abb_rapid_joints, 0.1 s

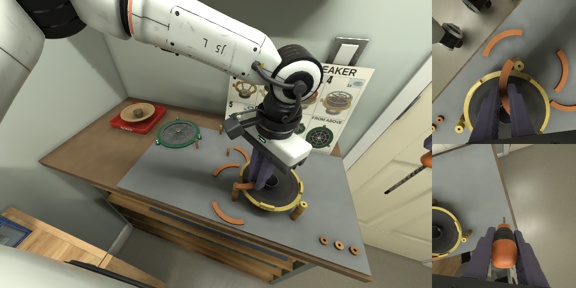R joints 141 51 -117 98 -58 101 71, 416 -286 293, 0 -1 -100, -48 -88 0, 29. L joints 121 6 -113 98 -60 70 37, 390 -17 127, 0 1 -100, 68 74 0, 14. Torso joints 385. Base. Head 15 45. Camera 149 21 477, 68 18 -71, 26 -97 0
T_ROB_R: MoveAbsJ [140.8,51.1,-116.6,98.2,-58.5,100.7,71.2], vmax, fine, tool0;
T_ROB_R: g_MoveTo 29.0;
T_ROB_L: MoveAbsJ [120.6,6.5,-113.1,97.5,-60.2,70.0,36.6], vmax, fine, tool0;
T_ROB_L: g_MoveTo 14.0;
Set_torso [385.5];
Set_base [0.0,0.0,0.0];
Set_head [15.1,45.0];

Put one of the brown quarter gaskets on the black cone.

T_ROB_R: MoveAbsJ [140.8,51.1,-116.6,98.2,-58.4,100.8,71.2], vmax, fine, tool0;
T_ROB_R: g_MoveTo 19.1;
T_ROB_L: MoveAbsJ [118.2,-1.9,-110.8,90.4,-60.0,70.6,35.2], vmax, fine, tool0;
T_ROB_L: g_MoveTo 8.2;
